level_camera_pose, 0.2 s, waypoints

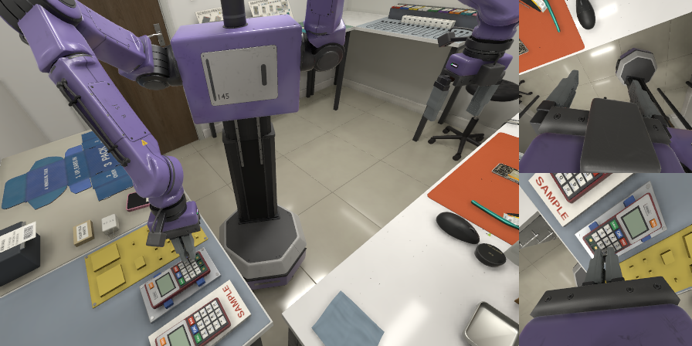R -203 498 288, 5 98 -21, -97 0 -24, 9. L 425 302 507, 0 100 0, -99 0 -11, 94. Base. Camera 559, -5 67 74, 100 7 0
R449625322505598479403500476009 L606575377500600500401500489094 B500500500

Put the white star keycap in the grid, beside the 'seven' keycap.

R457625316512598482415500447007
